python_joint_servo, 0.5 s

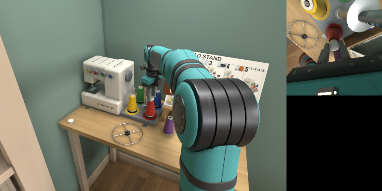R joints 60 12 90 0 78 138, 422 -621 153, -1 1 -100, -31 -95 0, 29. Base. Camera 164 133 632, 32 -80 -51, -92 -39 4
arm.servo_j([1.043, 0.216, 1.568, -0.003, 1.365, 2.415])
arm.gripper.move(0.029)
base.move(0.000, 0.000, 0.000)

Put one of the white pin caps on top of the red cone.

arm.servo_j([1.043, 0.217, 1.573, -0.003, 1.360, 2.415])
arm.gripper.move(0.044)
